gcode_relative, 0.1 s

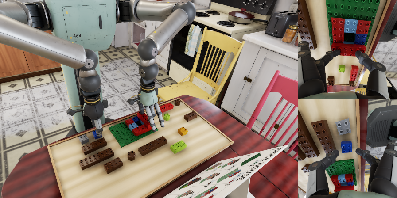R 468 -118 813, 0 0 -100, -100 7 0, 43, tips 0 -31 144, 23 100 131, 0 30 146, -23 101 131. L 516 100 830, 0 1 -100, -100 -3 0, 39, tips 0 30 144, 23 -96 135, 0 -26 146, -23 -94 136. Base. Camera 1050 -279 1411, -65 47 -60, 55 83 7

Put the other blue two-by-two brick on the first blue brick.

T1 G91 G1 X-0.4 Y-0.1 Z-4.7 A0.0 B0.0 C0.0 S42.5
T2 G91 G1 X0.0 Y0.0 Z0.0 A0.0 B0.0 C0.0 S40.4
T2 M100 (index) 0.0 -1.4 -1.6
